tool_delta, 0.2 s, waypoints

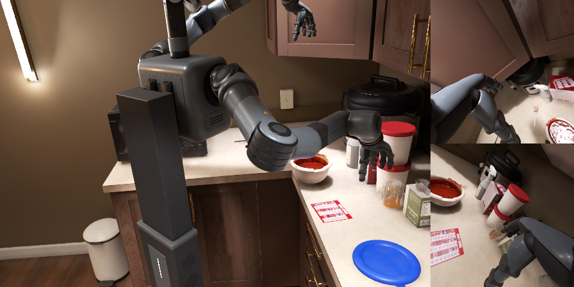R 444 544 969, 0 100 0, 73 0 69, 96, tips 17 -12 122, 29 105 124, 6 106 125, -18 105 121. L 333 160 1401, 0 100 0, -71 0 -70, 96, tips 17 13 122, 29 -106 123, 6 -107 125, -18 -107 121. Camera 1675, -4 38 92, 100 10 0

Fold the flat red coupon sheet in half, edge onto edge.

R521501521501500510484t500510501i499488501m500488500r501488500 L500500500
